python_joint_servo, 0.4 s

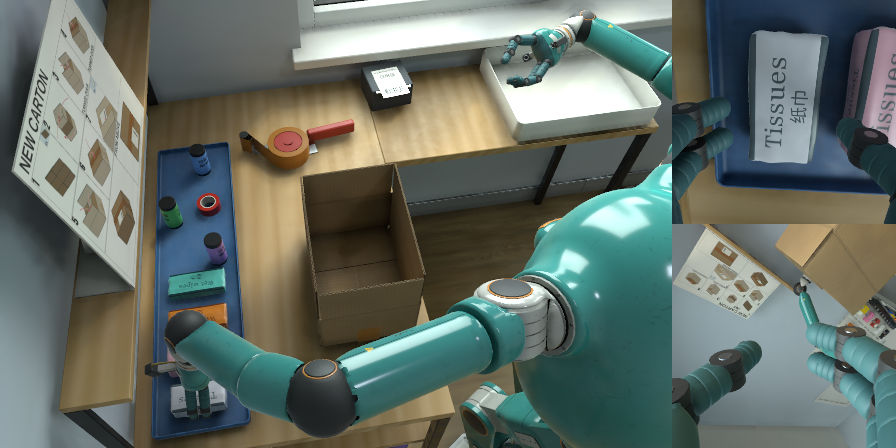R joints 52 75 -19 83 -17 77 -35, 509 -253 293, 1 100 -4, -75 -1 -67, 30, tips 0 -24 145, 12 23 146, -12 24 147. L joints 82 110 -91 83 -74 58 -37, 393 662 67, 5 12 -99, 89 -46 -1, 72, tips 0 45 146, 12 -44 147, -12 -43 147. Torso joints 412. Base. Camera -88 672 1144, 48 -34 -81, -60 -80 -2
right.servo_j([0.904, 1.317, -0.337, 1.442, -0.298, 1.346, -0.608])
right.gripper.move(0.030)
right.move_thumb(0.000, -0.024, 0.145)
right.move_index(0.012, 0.023, 0.146)
right.move_middle(-0.012, 0.024, 0.147)
left.servo_j([1.432, 1.914, -1.583, 1.451, -1.284, 1.013, -0.642])
left.gripper.move(0.072)
left.move_thumb(0.000, 0.045, 0.146)
left.move_index(0.012, -0.044, 0.147)
left.move_middle(-0.012, -0.043, 0.147)
torso.move(0.412)
base.move(0.000, 0.000, 0.000)

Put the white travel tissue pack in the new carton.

right.servo_j([0.903, 1.317, -0.337, 1.442, -0.298, 1.346, -0.609])
right.move_index(0.012, 0.023, 0.147)
right.move_middle(-0.012, 0.023, 0.147)
left.servo_j([1.376, 1.855, -1.612, 1.398, -1.259, 0.928, -0.663])
left.move_middle(-0.012, -0.044, 0.147)
